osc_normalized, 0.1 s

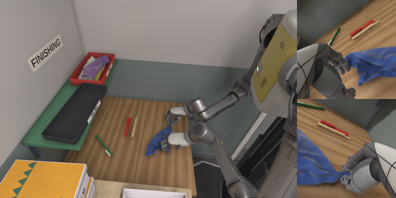R 431 -99 33, 11 10 -99, 99 -6 11, 0, tips 19 49 131, 26 61 136, 7 60 135, -11 55 132. L 382 107 87, 4 -8 -100, -99 -17 -2, 42, tips 14 -24 133, 25 -80 135, 6 -82 135, -12 -83 132. Base. Camera 363 647 885, 22 -71 -66, -94 -33 4

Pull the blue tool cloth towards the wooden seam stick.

[0.000, 0.000, 0.000, 0.000, 0.000, 0.000, 1.00, 0.000, 0.000, 0.000, 0.000, 0.000, 0.000, 0.000, 0.000, 0.000, 0.000, 0.000, 0.000, 0.036, -0.039, -0.039, 0.001, 0.002, 0.007, 0.09, 0.000, 0.000, 0.000, 0.000, 0.000, 0.000, 0.000, 0.000, 0.000, 0.000, 0.000, 0.000, 0.000, 0.000, 0.000]
